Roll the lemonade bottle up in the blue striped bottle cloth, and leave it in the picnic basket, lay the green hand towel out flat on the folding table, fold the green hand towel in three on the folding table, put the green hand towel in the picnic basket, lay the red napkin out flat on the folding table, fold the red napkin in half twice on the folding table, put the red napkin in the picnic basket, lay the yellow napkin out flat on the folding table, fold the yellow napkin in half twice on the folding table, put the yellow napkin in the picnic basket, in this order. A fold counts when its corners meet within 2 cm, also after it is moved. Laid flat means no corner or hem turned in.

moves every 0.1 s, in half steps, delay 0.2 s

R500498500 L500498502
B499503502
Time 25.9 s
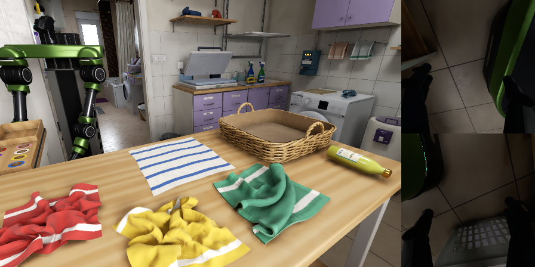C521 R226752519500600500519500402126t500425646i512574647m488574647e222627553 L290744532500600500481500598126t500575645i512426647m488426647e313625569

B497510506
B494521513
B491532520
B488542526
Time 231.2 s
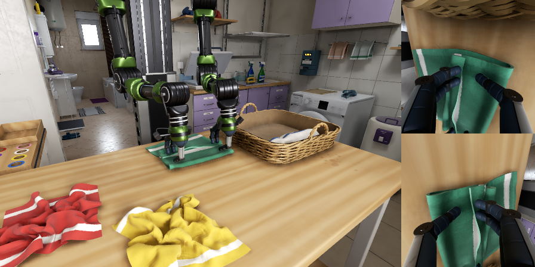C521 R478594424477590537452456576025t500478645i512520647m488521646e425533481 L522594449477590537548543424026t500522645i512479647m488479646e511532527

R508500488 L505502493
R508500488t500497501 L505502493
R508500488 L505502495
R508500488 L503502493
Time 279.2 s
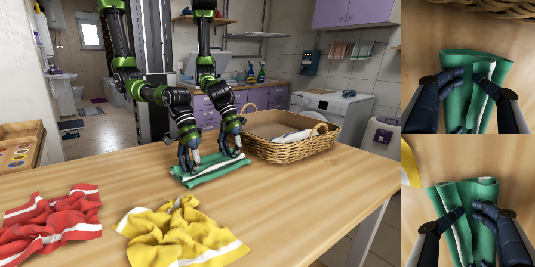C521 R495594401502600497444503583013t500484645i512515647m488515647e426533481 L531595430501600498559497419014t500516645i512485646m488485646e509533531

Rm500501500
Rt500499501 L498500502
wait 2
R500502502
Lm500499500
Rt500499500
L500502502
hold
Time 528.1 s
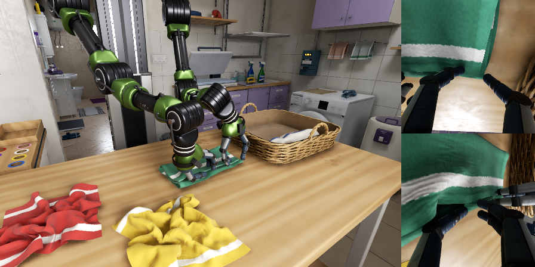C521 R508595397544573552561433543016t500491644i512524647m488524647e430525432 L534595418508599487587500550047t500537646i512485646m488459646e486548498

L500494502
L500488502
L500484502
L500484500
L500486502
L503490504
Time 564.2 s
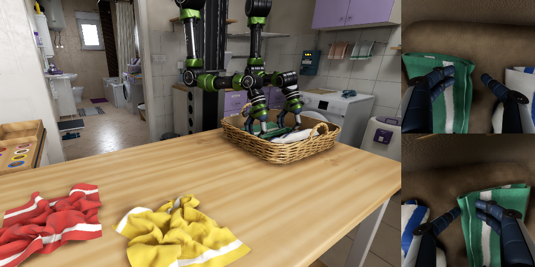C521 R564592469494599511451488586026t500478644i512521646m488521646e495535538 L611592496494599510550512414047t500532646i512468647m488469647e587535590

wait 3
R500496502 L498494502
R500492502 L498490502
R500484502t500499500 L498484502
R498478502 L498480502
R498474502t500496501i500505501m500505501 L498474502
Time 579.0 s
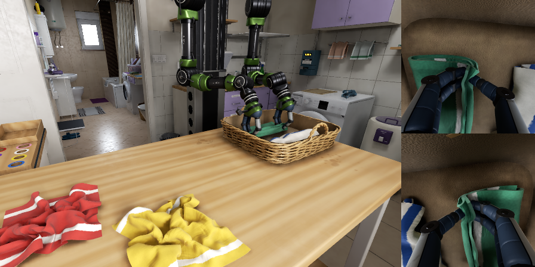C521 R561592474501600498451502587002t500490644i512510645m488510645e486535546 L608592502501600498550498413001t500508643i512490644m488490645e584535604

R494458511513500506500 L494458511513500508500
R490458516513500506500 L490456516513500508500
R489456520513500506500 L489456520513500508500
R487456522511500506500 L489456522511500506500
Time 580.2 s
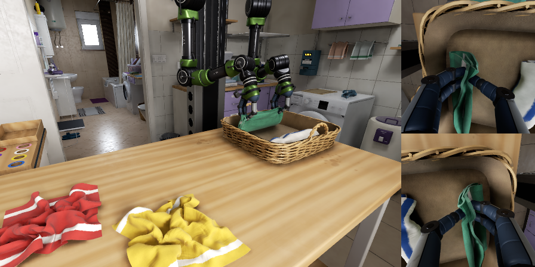C521 R556574484493599512451486586002t500491643i512510645m488510645e487535546 L603574511493599513549515414000t500507642i512490645m488490645e585535602

R478472538496500499500 L480472536495500497500
R478474538495500497500 L480474536493500497500
R478476538493500497500 L480478538493500497500
R476480538493500497500 L480480538493500497500
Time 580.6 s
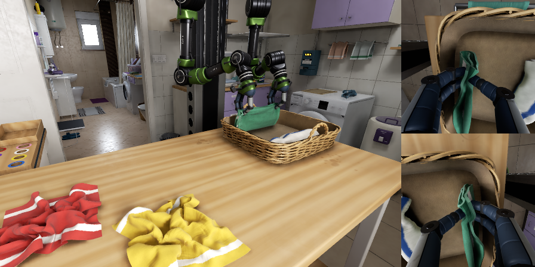C521 R553570489494599511451487586002t500491643i512510645m488510645e482535549 L600569516494599511549513414000t500507642i512490645m488490645e584535607

R478482538493500497500 L480482536495500497500
R482488527 L484488527
L490492516
R497496507
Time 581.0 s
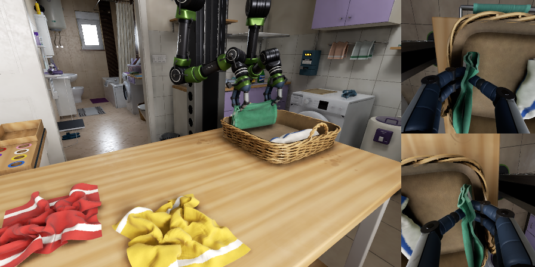C521 R549566495496600508451491587002t500491643i512510645m488510645e476534553 L596566522495600508550509414001t500507642i512490644m488490645e584534614

hold
hold
hold
hold
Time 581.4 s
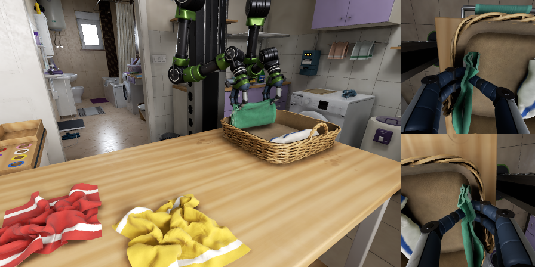C521 R549566496496600507451492587002t500491643i512510645m488510645e474533554 L596566523496600508550509414001t500507642i512490644m488490645e584534616

hold
hold
hold
hold
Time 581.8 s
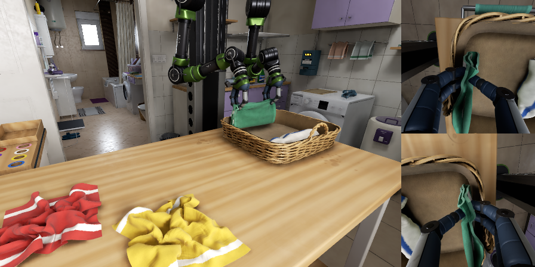C521 R549566496496600507451492587002t500491643i512510645m488510645e474533554 L596566523496600508550509414001t500507642i512490644m488490645e584534616

hold
R495502507 L497502507
R492506512502500502500 L494506513
R492510513504500501500 L494508513504500501500
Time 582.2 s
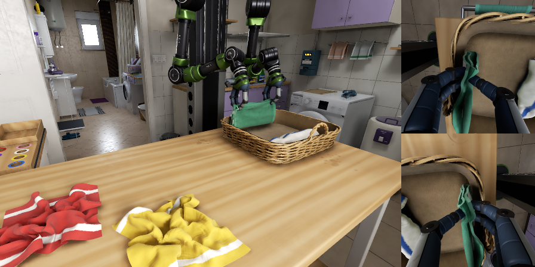C521 R549566496496600507451492587002t500491643i512510645m488510645e474533554 L596566523496600508550509414001t500507642i512490644m488490645e584534616

R495510509509500505500 L495510509507500505500
R502512498513500508500 L501512496513500508500
R510512484520500511500 L510514484520500511500
R516514473525500514500 L516514473525500514500
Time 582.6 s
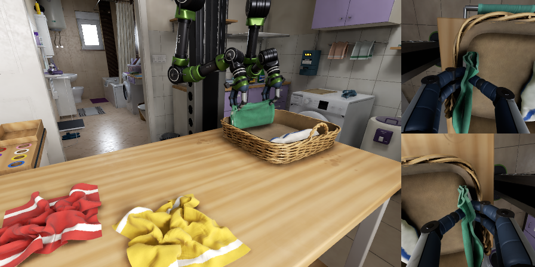C521 R548567498494599510451489586002t500491643i512510645m488510645e473533554 L595567525494599510549512414000t500507642i512490644m488490645e584534617

R519514466527500514500 L519514466527500516500
R520514464527500516500 L520514464527500516500
R518514465527500516500 L519514466527500516500
R519516466527500516500 L519516468527500514500
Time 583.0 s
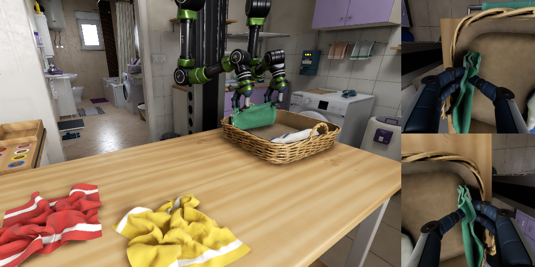C521 R550570494487597523452474584002t500491643i512510645m488510645e482535549 L597570521487596523548526416000t500507642i512489645m488490645e584535607

R517516469527500514500 L519518468527500514500
R517518469525500514500 L519518468525500514500
R517518469525500514500 L519520466525500516500
R517522467525500514500 L519520468523500514500
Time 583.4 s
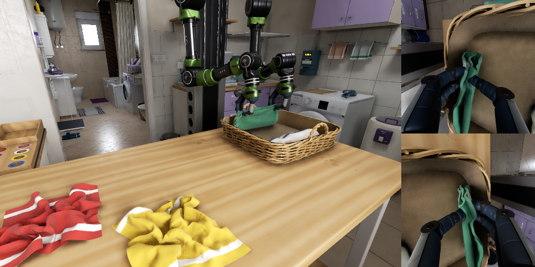C521 R553573489479591537455458579002t500491643i512511645m488510645e493535540 L600572516479591537545542421000t500507642i512489645m488490645e586535593

R517524467522500513500 L519522468522500513500
R517526469520500511500 L517524471520500511500
R517526471518500511500 L517526471520500511500
R516526473518500511500 L516528473518500511500
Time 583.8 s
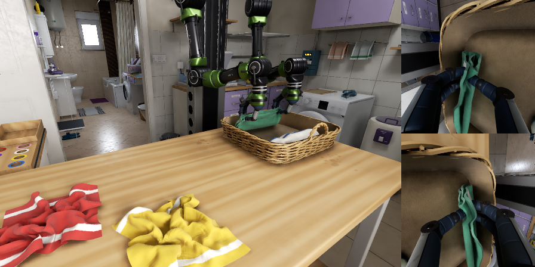C521 R556576484473583548459444572002t500492642i512511645m488511646e502534531 L603576511472583548541556428000t500506642i512489645m488490645e590534581

R514526473518500509500 L516528473518500509500
R512526476513500508500 L514528475513500508500
R513526478511500504500 L513526478509500505500
R511526482507500503500 L511526482507500503500t500479488
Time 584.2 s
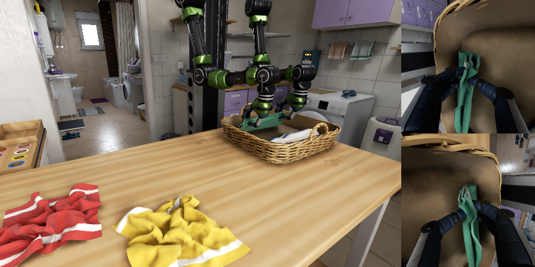C521 R558580479468576557462435566002t500492642i512511645m488511646e509531523 L605580506468576557538565434000t500506642i512489645m488490645e593531570

R510526484505500503500 L510526484505500503500
R508526487505500503500 L508526487505500503500
R508524487505500503500 L506524489505500503500
R505518491 L505516491
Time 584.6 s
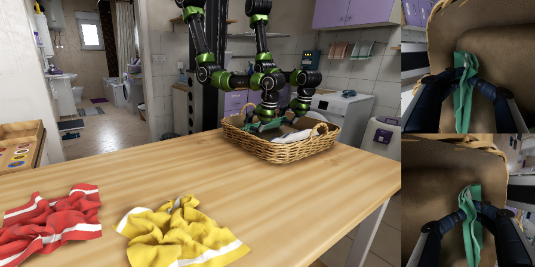C521 R560585476466572560464431563002t500492642i512511646m488511646e513529518 L607585503466572560536569437000t500506642i512489645m488489645e595528564

L503508495
hold
L500500502
hold
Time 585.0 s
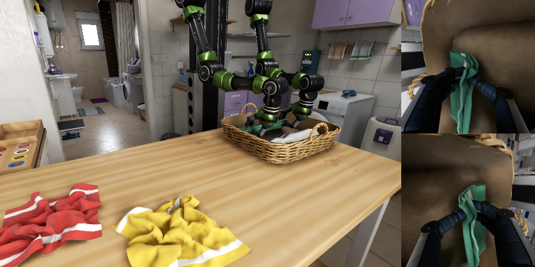C521 R561587474465571561465429562002t500492642i512511646m488511646e516528515 L608587501465571562535571439000t500506642i512489645m488489645e597527561

hold
hold
R502498498 L502498498
R503498493 L503498495
R505498491 L505496493
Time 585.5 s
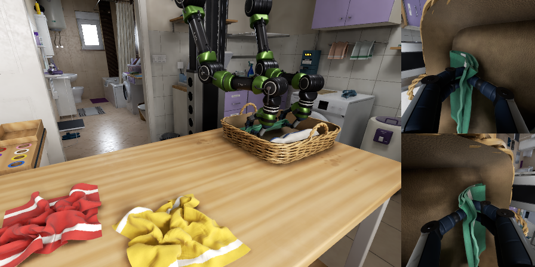C521 R561588475465571561465430562002t500492642i512511646m488511646e516528515 L608587501465571561535571439000t500506642i512489645m488489645e597527561

R503498491 L505498493
hold
R502496498 L502498498
hold
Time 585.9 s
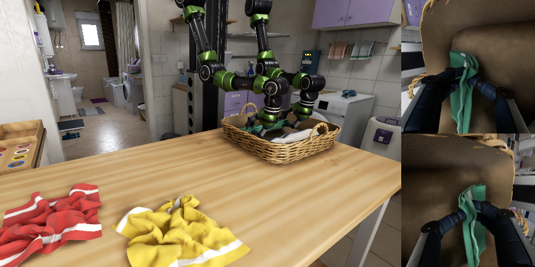C521 R562588473465571561465430562002t500492642i512511646m488511646e517527514 L609587500465571561535571439000t500506642i512489645m488489645e597526559

hold
L498498502
R498500502
hold
hold
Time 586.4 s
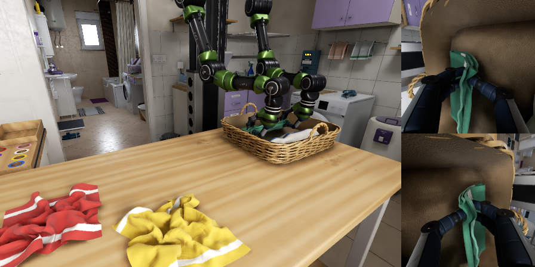C521 R562587473465571561465430562002t500492642i512511646m488511646e517527513 L609587500465571561535571439000t500506642i512489645m488489645e597526559

R500496500496500499500t500519489i500482491m500482491 L500496500495500497500t500483490i500516493m500517492
R500494498491500495500t500505497i500494496m500494496 L502494498491500495500t500496497i500505497m500506497
R502494498487500492500t500489502i500508500m500508500 L502496498487500492500t500513503i500492501m500492501
R500496498482500489500t500483503i500513501m500513501 L502498500482500491500t500519503i500487501m500487501
R500500500480500489500t500482503i500513501m500514501 L500500500480500489500t500520504i500486502m500486501
R500500500480500487500t500488502i500509501m500509501 L500500500480500487500t500512502i500491501m500491501
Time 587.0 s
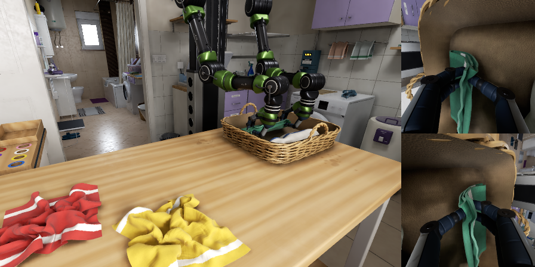C521 R562587472467574559464433564006t500490642i512513645m488513645e516527515 L609587499467574559537568436004t500509642i512488645m488488646e597527561

R502502500480500489500t500496501i500503501m500503501 L500500498480500487500t500503501i500497501m500497501
R502502498480500487500t500501500 L502500498480500487500
R501502496478500489500i500499500m500499500 L501500496478500489500i500501500m500501500
R501500496478500487500 L502502498478500489500
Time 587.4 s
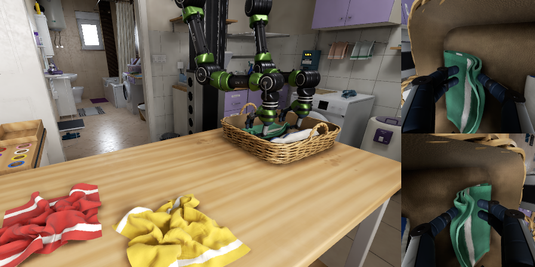C521 R563587472472582550459442571035t500473646i512525647m488525647e512530519 L610587499472582550541558429035t500527646i512475647m488475647e595529566

R502500498478500487500 L503502495478500487500
R502500498480500487500 L502500498480500487500
R502500498480500487500 L502498498480500487500
R502498498480500487500 L500496498480500487500
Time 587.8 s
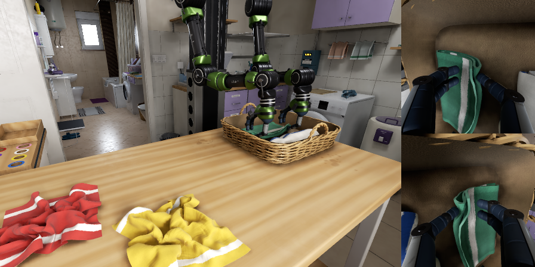C521 R563588470477589540456454577032t500474645i512524647m488524647e508532524 L610588497477589540544546423033t500526646i512476647m488476647e592531572

R502496500478500487500 L500496500478500487500
R500496500478500489500 L500496500478500487500
R500494500478500489500 L500496502478500489500
R498494500480500489500 L500494500480500489500
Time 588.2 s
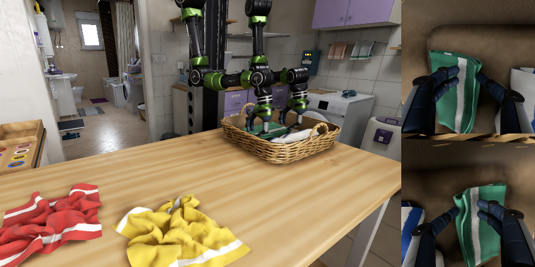C521 R564588470484594530453466582032t500475645i512524647m488524647e504533529 L611588496483594530547534418032t500525646i512476647m488476647e590533578

R500494500
L500496500491500495500
hold
R498498502498500498500
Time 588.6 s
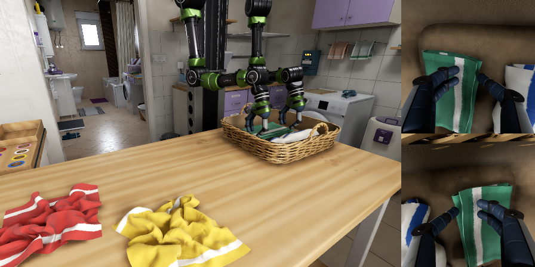C521 R564587469489597519452478585032t500475645i512524647m488524647e499535534 L611587496489597519548522415032t500525646i512476647m488476647e589534584

R498498502
hold
hold
R496478503495508497500t500496500i500504500m500504500
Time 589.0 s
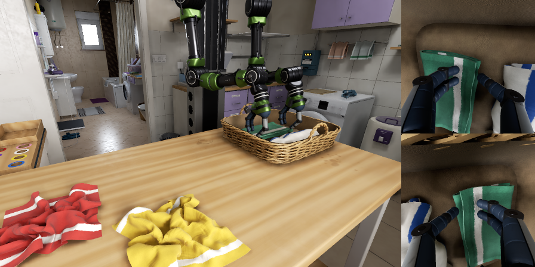C521 R564587469490598518452480585032t500475645i512524647m488524647e499535534 L611587496490598518549521415032t500525646i512476647m488476647e588534585

R496460503489518494500 L498498502
R496456501487528494500t500497500
R496466501487536496500
R496478501488540498500
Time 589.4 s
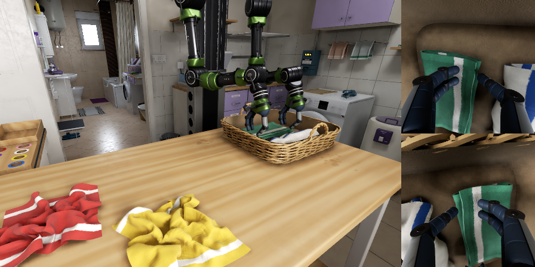C521 R564585469492598516454482587037t500472645i512527647m488526647e498535535 L611587496490598518549521415032t500525646i512476647m488476647e588534585

R494486503489544498500
R494490503490544500500
R496492503490546500500
R494492503490546500500
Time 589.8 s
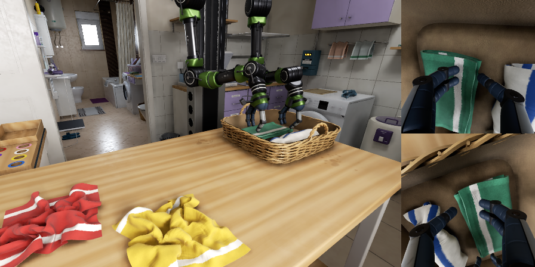C521 R563580469497599510473489596040t500471645i512528647m488528647e496535537 L611587496490598518549521415032t500525646i512476647m488476647e588534585

R496494501490546500500
R494494503492544499500
R494496503492544499500
R494496503492544499500
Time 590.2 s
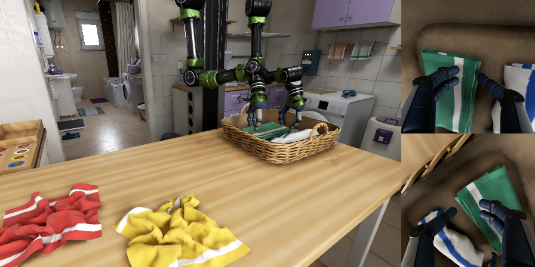C521 R563579469499600505497495600040t500471645i512528647m488528647e496535538 L611587496490598518549521415032t500525646i512476647m488476647e588534585

R496498503492546499500
R496498501496546499500
R496500501500546498500
R496502501502546500500
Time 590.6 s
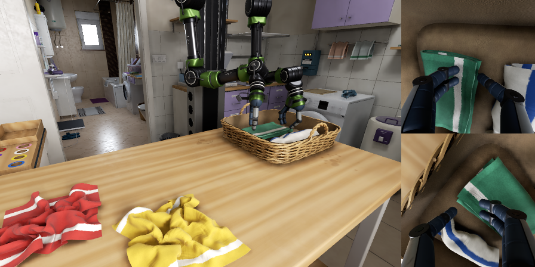C521 R562579469501600501522499598040t500471645i512528647m488528647e497535537 L611587496490598518549521415032t500525646i512476647m488476647e588534585

R496502501504546499500
R496504501504546499500
R494504501504546497500
R494506501504546497500
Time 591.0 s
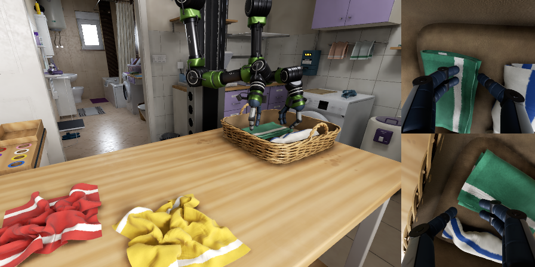C521 R562579469502600501546498589040t500471645i512528647m488528647e500535535 L611587496490598518549521415032t500525646i512476647m488476647e588534585

R494508501504546497500
R494512501504546497500
R494516501504546497500
R492524499503546495500
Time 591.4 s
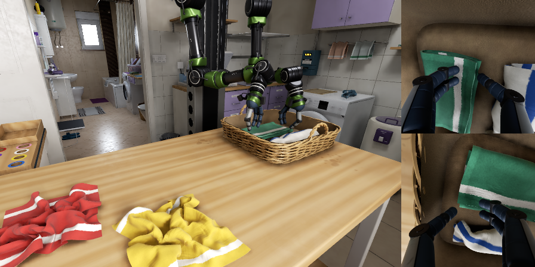C521 R561580469504600503566496575040t500471645i512528647m488528647e503534533 L611587496490598518549521415032t500525646i512476647m488476647e588534585

R492532499505542495500
R492528501503530495500
R496518501502518498500
hold
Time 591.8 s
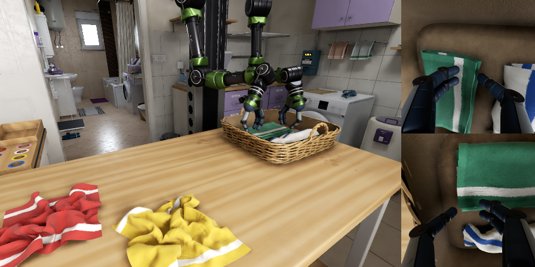C521 R560584469506600503583493556040t500471645i512528647m488528647e504534531 L611587496490598518549521415032t500525646i512476647m488476647e588535585

hold
hold
hold
R499506504
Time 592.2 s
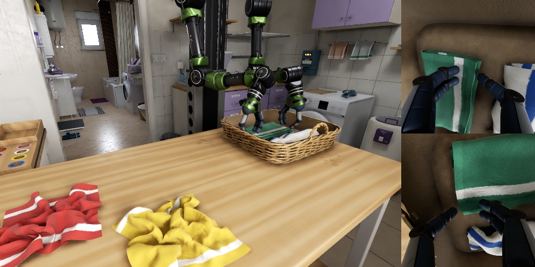C521 R560586469508600504587491549040t500471645i512528647m488528647e505534531 L611587496490598518549521415032t500525646i512476647m488476647e588535585

R497514505
R495520505
R495520505
R497518505
R499516504
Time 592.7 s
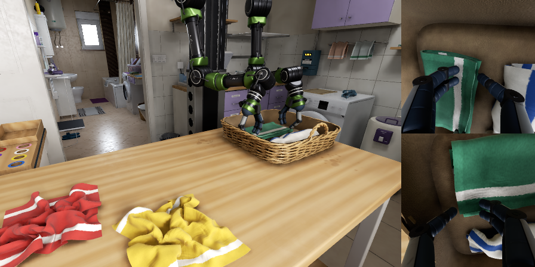C521 R560588469508600504587492549040t500471645i512528647m488528647e504534531 L611587496490598518549521415032t500525646i512476647m488476647e588535585

R498514502
R498512502
R498510502
R500508502
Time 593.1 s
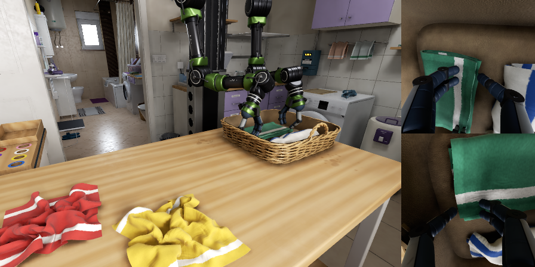C521 R559591469508600504587492549040t500471645i512528647m488528647e504534531 L611587496490598518549521415032t500525646i512476647m488476647e588535585

R500506502
hold
hold
hold
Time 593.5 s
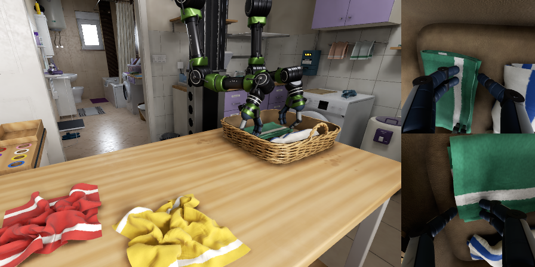C521 R559593469508600504587491549039t500471645i512528647m488528647e504534531 L611587496490598518549521415032t500525646i512476647m488476647e588534585

Rt500504500i500496500m500496500
R503500504t500511497i500492498m500491498
Rt500522492i500483495m500482495
R505498505t500527488i500478492m500477492
R503498504t500517494i500485496m500485496
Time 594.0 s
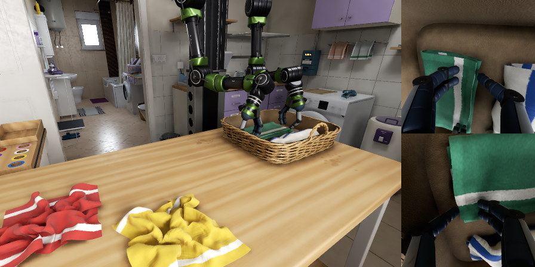C521 R560593469508600504587491549028t500478644i512523646m488523646e504534531 L611587496490598518549521415032t500525646i512476647m488476647e588534585

Rt500503501i500495500m500495500
Rt500497504i500499502m500499501
Rt500496504i500500502m500500501
Rt500496503i500501501m500501501
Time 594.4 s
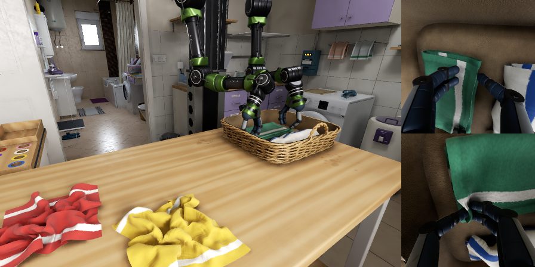C521 R560593470508600504587491549002t500492640i512512643m488511644e504534531 L611587496490598518549521415032t500525646i512476647m488476647e588535585

Rt500496502i500501501
Rt500497502m500501501
Ri500502501m500502501
Rt500498501
Ri500502501
Rm500501501
Rt500499501
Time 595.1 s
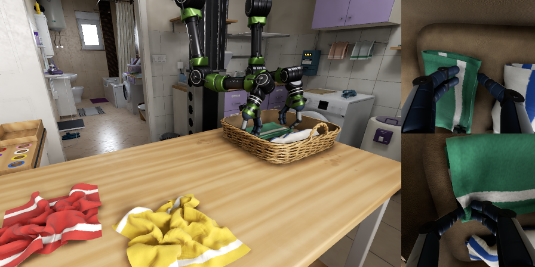C521 R560593470508600504587491549011t500485644i512513646m488513645e504534531 L611587496490598518549521415032t500525646i512476647m488476647e588534585

Rm500501501
Rt500501500i500499500m500499500
R500500502t500511495i500492497m500492497
R503500504t500521489i500484493m500484493
R503498504t500526485i500480490m500479490
R503496504t500521488i500482492
R503496504
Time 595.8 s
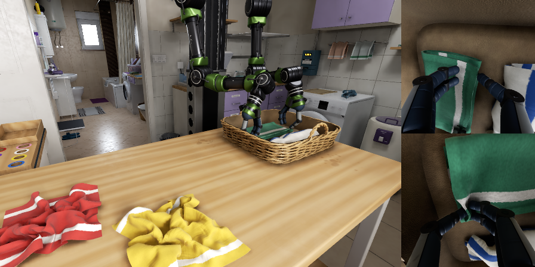C521 R561593470508600504587491549000t500492642i512509644m488509644e504534531 L611587496490598518549521415032t500525646i512476647m488476647e588535585

R503494504m500483492
R500494502
R500492502
hold
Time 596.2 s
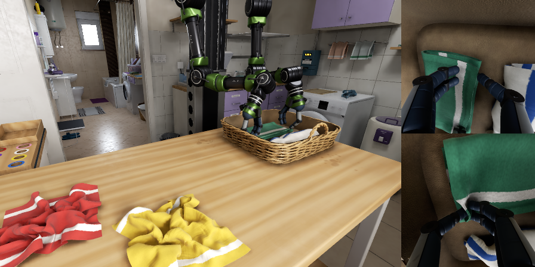C521 R561592470508600504587491549000t500492642i512508644m488508644e505534531 L611587496490598518549521415032t500525646i512476647m488476647e588535585

hold
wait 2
R498494500
R500490500
R500488500
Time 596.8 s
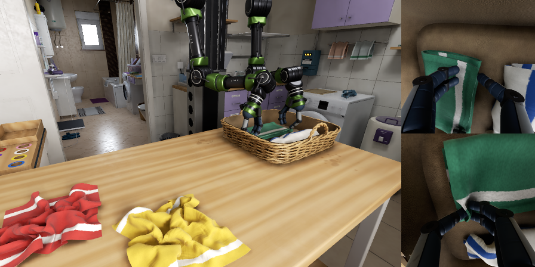C521 R561592470508600504587491549000t500492642i512508644m488508644e505534531 L611587496490598518549521415032t500525646i512476647m488476647e588535585

R500490500
R502492500
R502494498
R505496495
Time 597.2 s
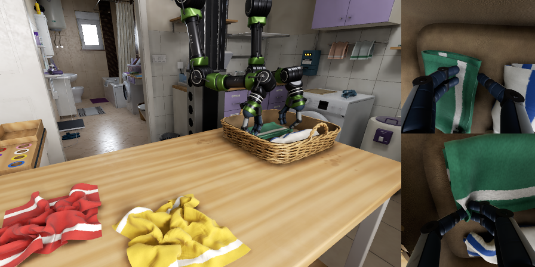C521 R561590470508600504587491549000t500492642i512508644m488508644e505534531 L611587496490598518549521415032t500525646i512476647m488476647e588535585

R507498493
R509498490
R509498490
R507498493
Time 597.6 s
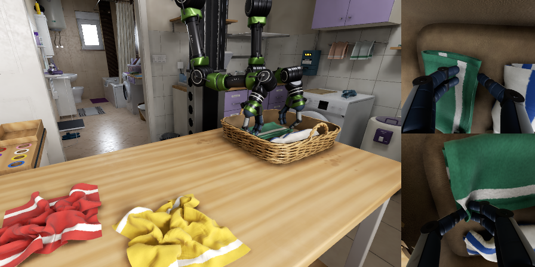C521 R562590469508600504587491549000t500492642i512508644m488508644e506533530 L611587496490598518549521415032t500525646i512476647m488476647e588535585

hold
hold
hold
hold
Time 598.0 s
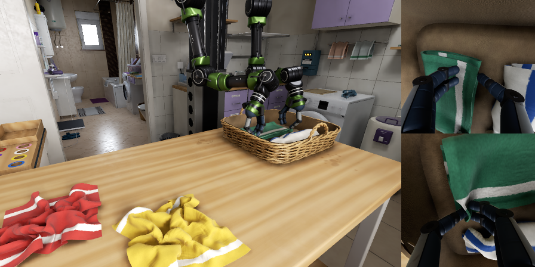C521 R563590468508600504587491549000t500492642i512508644m488508644e507533529 L611587496490598518549521415032t500525646i512476647m488476647e588535585

R498500502502500498500 L498500498
R498500502501500496500 L499500492
R498500502503500495500 L498500488
R498502502503500493500 L496500488500500498500
L494500491
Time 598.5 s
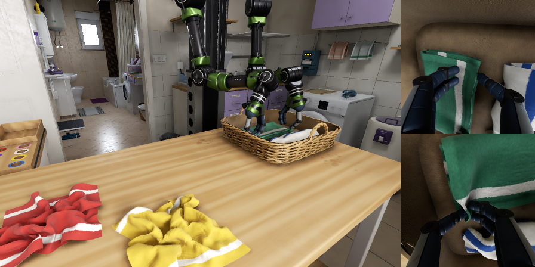C521 R564590468509599504587490549000t500492642i512508644m488508644e507533529 L611587495490598518549521415032t500525646i512476647m488476647e589534585

R498504502503500493500 L494502491498500498500
R498504502503500493500 L495502493
R496504503503500493500 L495504493
R496504503503500495500 L495504495
